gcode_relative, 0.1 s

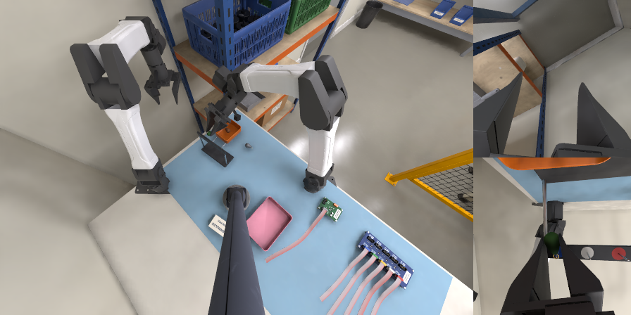R 245 101 99, -59 67 -45, -68 -71 -16, 18. L 397 295 101, -9 1 -100, -2 100 1, 75. Camera -100 0 620, 41 0 -91, 0 -100 0

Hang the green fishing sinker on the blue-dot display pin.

T1 G91 G1 X-0.3 Y0.8 Z0.0 A0.1 B-0.2 C0.1 S13.5
